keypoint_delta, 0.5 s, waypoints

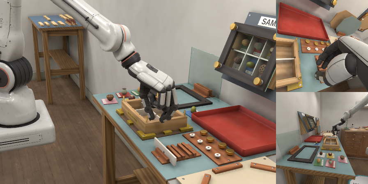R 69 449 1047, 2 100 0, 97 -2 -23, 17, tips 21 48 177, 34 86 178, 9 85 178, -14 57 93, -30 55 85. Base. Camera 555, 0 33 94, 100 -1 0

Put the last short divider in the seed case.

R525508385506502483514498524i500500500m500500500r500500500l500500500 B500500500
